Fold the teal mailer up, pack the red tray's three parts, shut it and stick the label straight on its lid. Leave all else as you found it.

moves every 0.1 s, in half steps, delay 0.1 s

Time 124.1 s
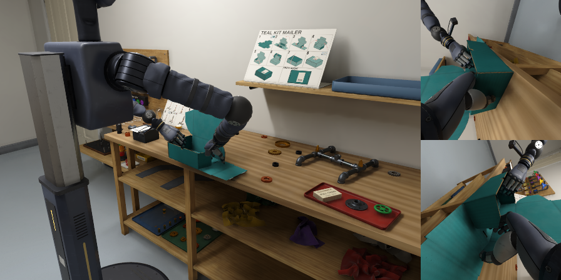C519 R508642584532587539427496569056t516510624i521581625m504581625r487582622l473584609e522558484 L458642628549578539438499579004t515451623i520432624m504433623r488433621l472428609e355561632

R505502526496488495500t497506500e497504528 Lr500502500
R494502531497490497500t497507499e495508533 Lr500504499
R482500534t497509499e495502533 Lr500503500
R478498531502498501500t497510499e496500530 Lr500498500
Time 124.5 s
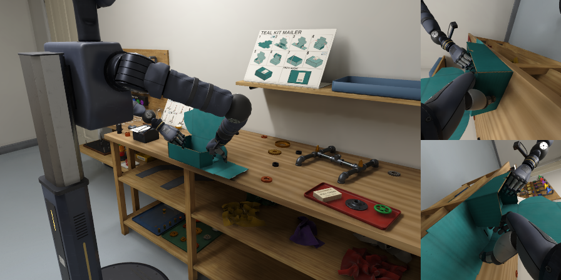C519 R510642588531587538422500563058t515508624i521581625m504581625r487582622l473584609e522558489 L458642628548578540438499578004t515452624i520433624m504434623r488433621l472428609e355560632

R482500526t497512499e496502524 Lm500502499r500496501
R488502518e497502511
Rt497511500e497504505 Lr500501500
Rt496510500 Lr500503499
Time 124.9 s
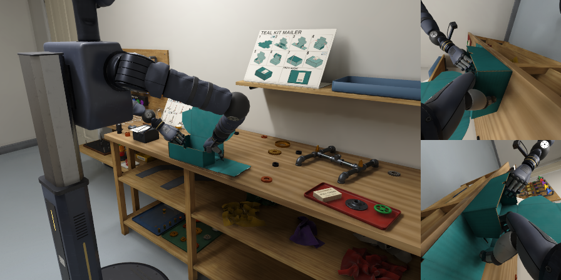C519 R506642592531587539422500563055t516511624i521581625m504581625r487582622l473584609e521557494 L458642629548578540437499578004t515454624i520434624m504435622r488431621l472428609e355559633

hold
Lr500499500
R497500503 Lr500499501
R498500501t495506499
